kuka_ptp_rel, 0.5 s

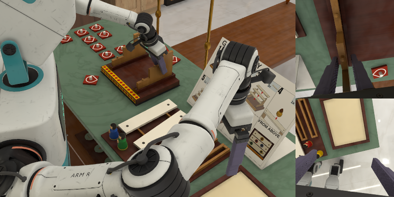R joints 121 30 -103 78 -65 98 -133, 508 -176 330, 0 0 -100, 0 -100 0, 128. L joints 103 69 -118 90 -101 59 48, 539 480 95, 32 13 -94, -38 93 0, 30. Torso joints 387. Base. Camera 205 -691 981, 17 74 -65, 97 -23 0

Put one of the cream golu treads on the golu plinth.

L: PTP_REL {A1 4.27, A2 0.39, A3 -1.13, A4 0.85, A5 1.57, A6 2.76, A7 -0.81}
